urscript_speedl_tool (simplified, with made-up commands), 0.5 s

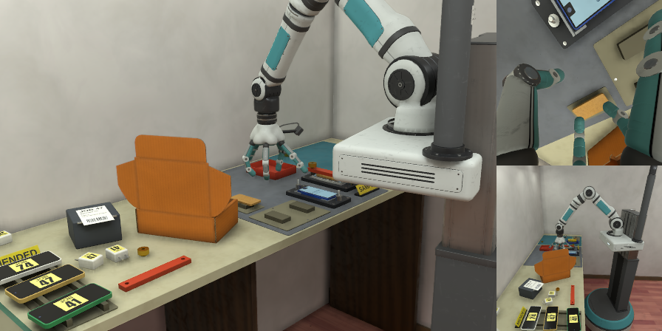R 46 506 1648, 0 100 0, -68 0 -73, 78, tips 0 -47 147, 112 -37 130, 28 38 146, -27 38 146, -112 -37 130. Base. Camera 600, -1 28 96, 100 3 0

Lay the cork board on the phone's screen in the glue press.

speedl(in_tool([-0.038, 0.175, 0.063, 0.01, 0.01, 0.05]), a=5)
rq_move(130)
set_thumb([0.000, 0.000, 0.000])
set_index([0.000, 0.000, 0.000])
set_middle([0.000, 0.000, 0.000])
set_ring([0.000, 0.000, 0.000])
set_little([0.000, 0.000, 0.000])
set_base([0.000, 0.000, 0.000])
